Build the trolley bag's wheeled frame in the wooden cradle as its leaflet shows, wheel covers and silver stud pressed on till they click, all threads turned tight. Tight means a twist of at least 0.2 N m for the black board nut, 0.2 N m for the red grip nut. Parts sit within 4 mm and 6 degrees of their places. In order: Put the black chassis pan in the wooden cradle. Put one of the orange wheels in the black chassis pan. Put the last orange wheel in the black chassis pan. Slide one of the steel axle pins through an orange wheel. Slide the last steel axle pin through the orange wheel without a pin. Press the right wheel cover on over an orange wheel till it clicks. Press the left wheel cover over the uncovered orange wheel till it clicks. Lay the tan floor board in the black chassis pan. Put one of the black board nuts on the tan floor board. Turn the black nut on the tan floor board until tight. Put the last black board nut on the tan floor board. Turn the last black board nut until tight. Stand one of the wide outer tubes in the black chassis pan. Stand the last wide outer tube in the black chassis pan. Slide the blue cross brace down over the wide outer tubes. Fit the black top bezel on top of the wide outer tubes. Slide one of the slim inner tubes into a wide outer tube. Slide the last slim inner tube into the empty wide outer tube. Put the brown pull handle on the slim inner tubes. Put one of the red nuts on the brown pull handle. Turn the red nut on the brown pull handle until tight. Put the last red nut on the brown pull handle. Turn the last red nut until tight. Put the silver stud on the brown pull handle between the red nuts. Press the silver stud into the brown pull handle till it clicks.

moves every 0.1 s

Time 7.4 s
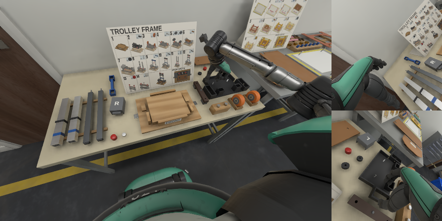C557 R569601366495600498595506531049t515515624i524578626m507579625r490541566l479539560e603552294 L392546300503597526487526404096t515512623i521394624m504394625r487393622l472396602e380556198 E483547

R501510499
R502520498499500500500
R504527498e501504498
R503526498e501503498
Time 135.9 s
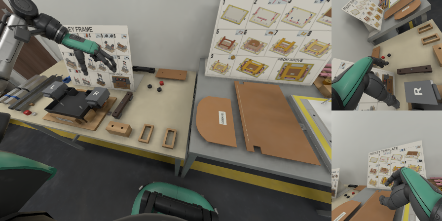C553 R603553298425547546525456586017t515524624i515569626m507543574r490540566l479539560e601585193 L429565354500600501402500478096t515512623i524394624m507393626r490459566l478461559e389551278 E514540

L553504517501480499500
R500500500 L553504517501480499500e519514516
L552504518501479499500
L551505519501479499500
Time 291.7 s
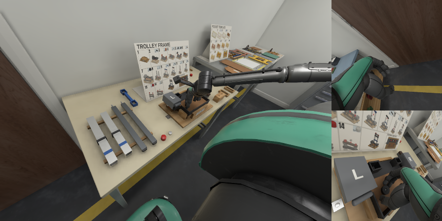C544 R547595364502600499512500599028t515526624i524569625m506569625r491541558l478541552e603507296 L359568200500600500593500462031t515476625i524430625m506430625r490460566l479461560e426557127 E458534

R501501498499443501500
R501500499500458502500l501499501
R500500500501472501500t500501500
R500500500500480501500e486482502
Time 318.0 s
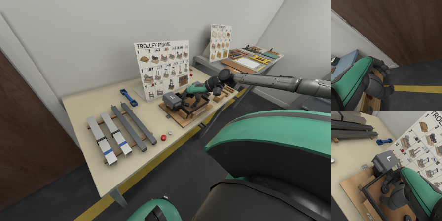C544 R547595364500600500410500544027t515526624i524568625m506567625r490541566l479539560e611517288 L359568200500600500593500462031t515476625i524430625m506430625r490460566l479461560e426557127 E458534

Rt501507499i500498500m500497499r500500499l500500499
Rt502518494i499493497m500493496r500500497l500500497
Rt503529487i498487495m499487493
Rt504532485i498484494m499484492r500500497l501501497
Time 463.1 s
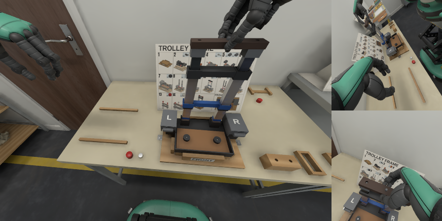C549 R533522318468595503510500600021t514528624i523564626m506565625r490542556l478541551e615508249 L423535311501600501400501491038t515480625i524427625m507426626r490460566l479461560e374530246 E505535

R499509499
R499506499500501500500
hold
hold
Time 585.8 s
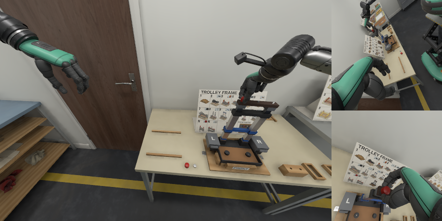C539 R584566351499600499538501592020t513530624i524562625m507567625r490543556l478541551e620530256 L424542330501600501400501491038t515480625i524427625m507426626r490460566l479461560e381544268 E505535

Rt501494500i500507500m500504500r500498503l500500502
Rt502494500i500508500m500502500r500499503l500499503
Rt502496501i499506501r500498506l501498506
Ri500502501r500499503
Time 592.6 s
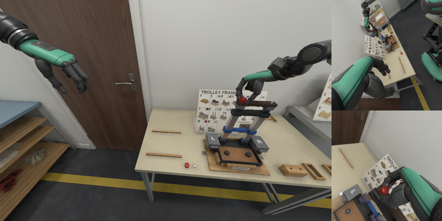C539 R584566351499600499466500594019t515529625i524563626m506564626r490540566l479539559e623533251 L425542330501600501400501491038t515480625i524427625m507426626r490460566l479461560e381544268 E505535

Rt501508498i499497499m500497499
Rt502521492i498489496m500490495r500501498l500500498
Rt504531487i497485494m500486493r500500497l501500497
Rt503526489i498487495m500488494
R500499500500504500500t503524491r500500497l501501497
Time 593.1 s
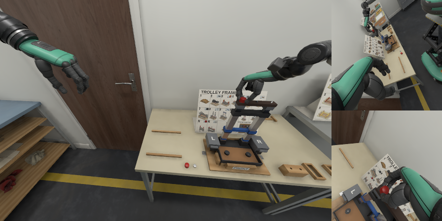C539 R584566351499600499467500594015t515532624i524562625m506562625r491540563l479539557e623533251 L424542330501600501400501491038t515480625i524427625m507426626r490460566l479461560e381544268 E505535

R500498500500509500500r500500497
R500498500500513500500t503523491i497488496m499489495l500500498
R499499500500515500500t503522491i497489496r499500497l500500498
R500500500499515500500t503521492l500500498
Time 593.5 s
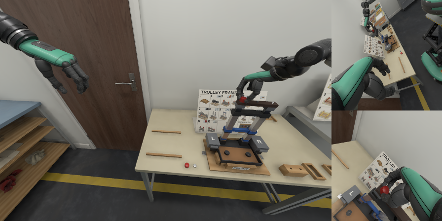C539 R584566351499600500482500598015t513532624i524562625m506563625r490540560l479540554e623533251 L424542330501600501400501491038t515480625i524427625m507426626r490460566l479461560e381544268 E505535

R499500500499515500500t505521493r500501497l500501498e499495503
R500499499500515500500t507522492r500501498
R500499499500515499500
R500499499500515500500r500501499l500501499
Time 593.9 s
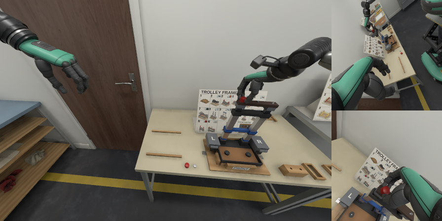C539 R584566351499600500502500600015t510532623i524561625m506563625r490541557l479541552e623531252 L424542330501600501400501491038t515480625i524427625m507426626r490460566l479461560e381544268 E505535

R500499500499515500500t510522492m500488495
R500499500499515500500
R500499500500515499500t513522492r499502499
R500499499500516499500
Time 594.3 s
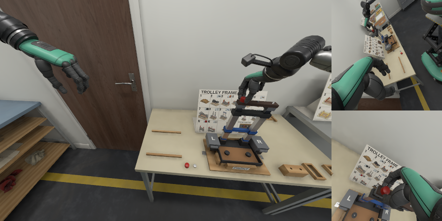C539 R584566352499600499522501597015t508532623i524561625m507563625r490542556l478541551e622531254 L424542330501600501400501491038t515480625i524427625m507426626r490460566l479461560e381544268 E505535

R500499499500516500500t515522492
R500499499499512500500
hold
Rt516522492
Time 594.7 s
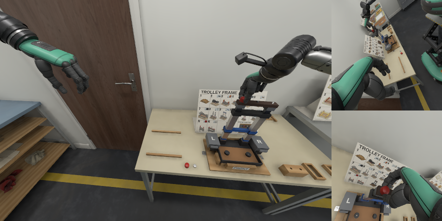C539 R584566351499600499537501593014t509532623i524561625m507563625r490543556l478542551e621530256 L424542330501600501400501491038t515480625i524427625m507426626r490460566l479461560e381544268 E505535

R500499499500501500500
hold
Rt517522492
R499499499
hold
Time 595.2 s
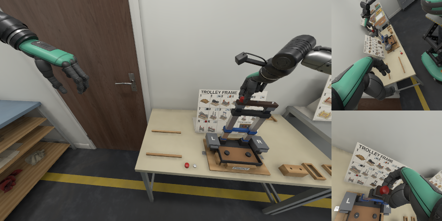C539 R584566351499600499537501593015t510532623i524561625m507562625r490543556l478542551e621530256 L424542330501600501400501491038t515480625i524427625m507426626r490460566l479461560e381544268 E505535

R498499499
hold
hold
R499498499
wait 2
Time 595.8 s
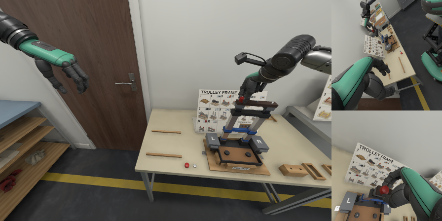C539 R583566351499600499537501593015t511532623i524562625m507562625r490543556l478542551e620530256 L424542330501600501400501491038t515480625i524427625m507426626r490460566l479461560e381544268 E505535

Rt509511497i499494498m499494497
Rt499500500i500499500m500499500
Rt500499500i500501500m500501500
R499499499t501499500i500502500m500502500
Rt502499500i500502500m500503500
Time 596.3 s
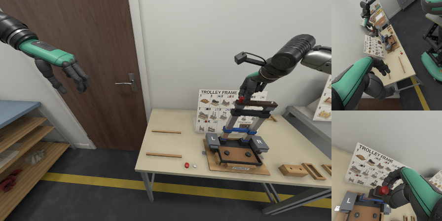C539 R583565351499600499538501593019t510530624i525564625m507564625r490543556l478542551e620530256 L424542330501600501400501491038t515480625i524427625m507426626r490460566l479461560e381544268 E505535

Rt501498500i500502500m500503500
Rt502494500i499506500m500505500r500498504l500500502
Rt503495500r500499503l500499503
Rt503496500i499503500r500498507l501497504
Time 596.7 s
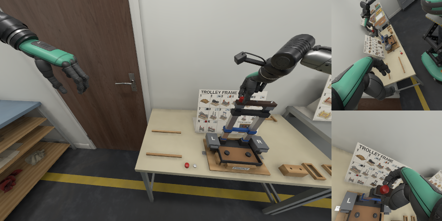C539 R583565351499600499538501593029t512525624i524569625m507569625r490542559l478541553e620530256 L424542330501600501400501491038t515480625i524427625m507426626r490460566l479461560e381544268 E505535

Rr500500504l501498505
R500500500500489500500t502500500r500500504l500500503
R500500499500470500500r500500502l500501503e508503486
R502500499500455500500r500500502l500500502
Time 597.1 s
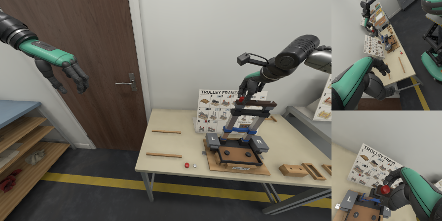C539 R583566351499600499521502598031t515524624i523570625m507570625r490541564l478540558e622531254 L425542330501600501400501491038t515480625i524427625m507426626r490460566l479461560e382544268 E505535

R502499499501449500500
R502499500501458500500r500499501
R501499501501477501500r500499501l501500501
hold
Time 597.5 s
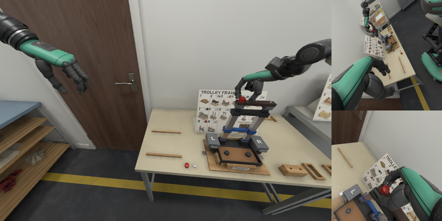C539 R583566351499600499467501595031t515524624i523570625m507570625r490540565l478539559e623533252 L424542330501600501400501491038t515480625i524427625m507426626r490460566l479461560e381544268 E505535

hold
R500499499
hold
hold
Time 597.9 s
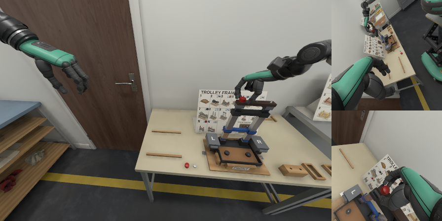C539 R583565351499600499467500594031t515524624i523570625m507570625r490540566l479539560e623533252 L424542330501600501400501491038t515480625i524427625m507426626r490460566l479461560e381544268 E505535

R501500500
R501500500
R501500500
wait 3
Rt500504500i500495500m500495500
Rt500509500i500490500m500490500
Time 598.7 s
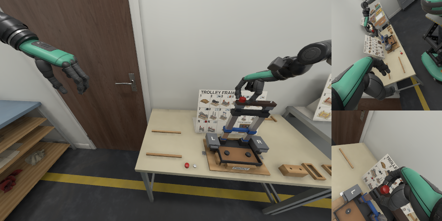C539 R584566351499600499467500594029t515525624i523568625m507569625r490540566l479539560e623533251 L425542330501600501400501491038t515480625i524427625m507426626r490460566l479461560e381544268 E505535

Rt500504500i500499500m499498500
Rt501516496i499493498m499493497r500500498l500500498
Rt503529488i498487495m499487493r500500497
Rt505535483i498481493m499482491l501500497
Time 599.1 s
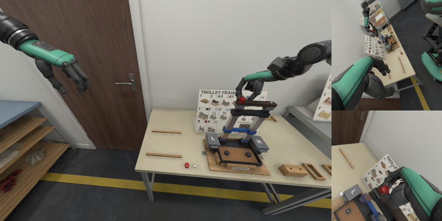C539 R584566351499600499467500594017t515532623i523563625m506564624r490540564l479539558e623533251 L424542330501600501400501491038t515480625i524427625m507426626r490460566l479461560e381544268 E505535

Rt504533484r500500497
Rt504533484i497481493m499481492r500500497l501501498
R500499500500503500500l500500498
R500499500500509499500t504532485i496482493r500500497l500500498
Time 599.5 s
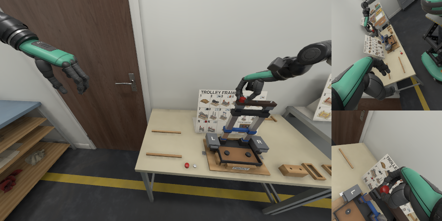C539 R584566351499600499468500595014t515533623i524563625m504562624r490540561l479540555e623533251 L424542330501600501400501491038t515480625i524427625m507426626r490460566l479461560e381544268 E505535

R500499500500513499500t504531486m502485493l500500498
R499499500500514500500t504528487i497484494m502487494r500501497l500501498e500495501
R499499500500515500500t503527488m501488494l500501498
R499499500499515500500t503525490i497485495r500501498l500501498
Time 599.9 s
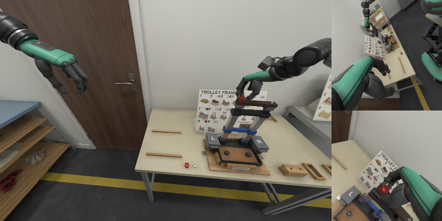C539 R584565352499600500487500599014t514533623i525563625m505562625r490541558l478541553e623532251 L424542330501600501400501491038t515480625i524427625m507426626r490460566l479461560e381544268 E505535

R500499500499515500500t504524490i497486495m501488494r500501499
R500499499499515500500t506523491i497487495r500501499l500501499
R500499499500515500500t507522492i497488496m500488495r500501499
R500499499500515500500r500501499
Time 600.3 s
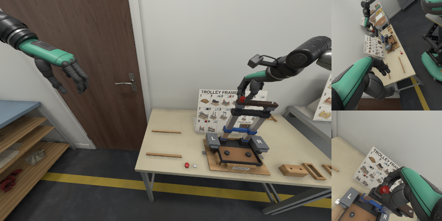C539 R584565351499600500507500600015t511533623i525561625m506564625r490542556l478542551e623531252 L424542330501600501400501491038t515480625i524427625m507426626r490460566l479461560e381544268 E505535

R500500500499515500500t508522492
R500500500499515500500
R500500499499515499500t512522492i497490496
R500500499500515499500
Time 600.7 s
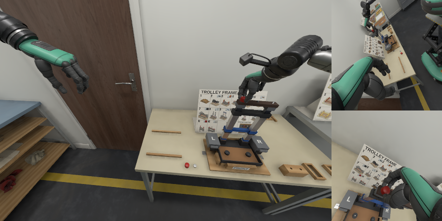C539 R584565352499600500527501596014t508533623i525559624m506564625r490542556l478542551e621530254 L425542330501600501400501491038t515480625i524427625m507426626r490460566l479461560e381544268 E505535

R500500499500512500500t515522492i497491497
R501500499500507500500
Rt516522492
hold
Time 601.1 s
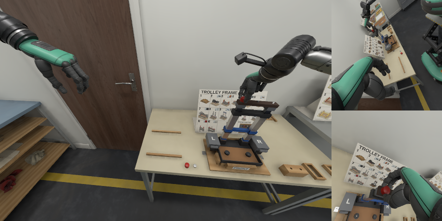C539 R584565352499600500537500593014t508533623i525559624m506564625r490542556l478542551e621530256 L425542330501600501400501491038t515480625i524427625m507426626r490460566l479461560e381544268 E505535

R501500499499501500500t517522492
Rt513517494i498493497m500490496
Rt505506499i499498499m500496499
Rt499500500i500501500m500501500
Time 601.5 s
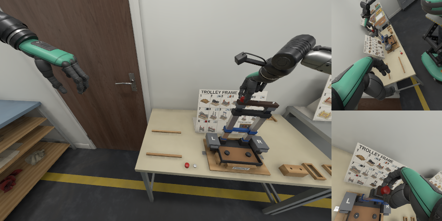C539 R584565351499600500537501593014t508533623i525560624m506564625r490542556l478542551e621530256 L425542330501600501400501491038t515480625i524427625m507426626r490460566l479461560e381544268 E505535

Rt500499500i500501500m500501500
Rt500498500i500502500m500501500
Rt501498500i500503500m500502500
Rt502494500i500507501m500505500r500499501l500499501
